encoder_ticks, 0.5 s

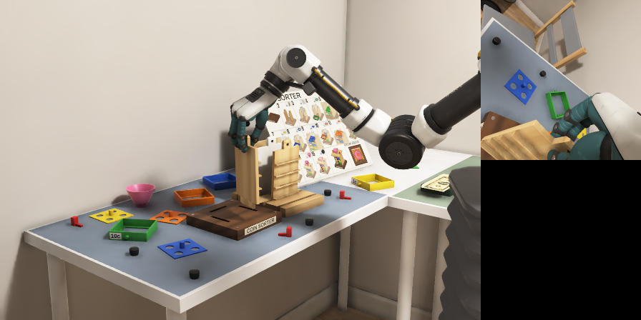R joints 39 27 94 42 -93 -40, 583 -353 209, 17 -19 -97, 73 68 0, 3, tips 15 38 124, 24 57 125, 6 56 126, -10 42 56, -22 42 51. Torso joints 343. Base. Camera 339 992 516, 18 -95 -24, -98 -19 -1
2496,2355,3121,2524,985,1593,3,15,38,124,24,57,125,6,56,126,-10,42,56,-22,42,51,343,0,0,2048

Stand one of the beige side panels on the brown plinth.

2660,2284,2848,2540,983,1328,0,16,50,120,23,52,123,6,49,123,-11,42,56,-21,41,51,343,0,0,2048
